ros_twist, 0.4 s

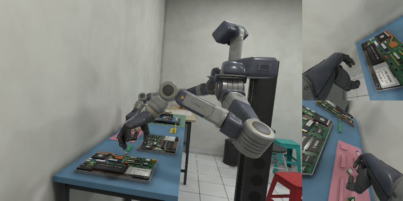R 606 -224 43, -1 2 -100, 41 91 1, 16, tips 17 25 107, 17 69 108, 7 44 74, -10 40 66, -21 39 60. L 434 426 152, 0 0 -100, -98 -20 0, 52, tips 15 -13 124, 24 -80 125, 7 -80 125, -10 -40 66, -22 -39 60. Base. Camera 260 1132 404, 17 -98 -11, -98 -18 7

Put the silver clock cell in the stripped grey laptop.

right_twist: {linear: {x: 0.051, y: -0.060, z: -0.008}, angular: {x: 0.00, y: 0.01, z: -0.13}}
right_gripper: {position: 0.016}
right_thumb: {thumb_x: 0.000, thumb_y: 0.000, thumb_z: 0.000}
right_index: {index_x: 0.000, index_y: 0.000, index_z: 0.000}
right_middle: {middle_x: 0.000, middle_y: 0.000, middle_z: 0.000}
right_ring: {ring_x: 0.000, ring_y: 0.000, ring_z: 0.000}
right_little: {little_x: 0.000, little_y: 0.000, little_z: 0.000}
left_twist: {linear: {x: 0.000, y: 0.000, z: 0.000}, angular: {x: 0.00, y: 0.00, z: 0.00}}
left_gripper: {position: 0.052}
left_thumb: {thumb_x: 0.000, thumb_y: 0.000, thumb_z: 0.000}
left_index: {index_x: 0.000, index_y: 0.000, index_z: 0.000}
left_middle: {middle_x: 0.000, middle_y: 0.000, middle_z: 0.000}
left_ring: {ring_x: 0.000, ring_y: 0.000, ring_z: 0.000}
left_little: {little_x: 0.000, little_y: 0.000, little_z: 0.000}
cmd_vel: {linear: {x: 0.000, y: 0.000}, angular: {z: 0.000}}
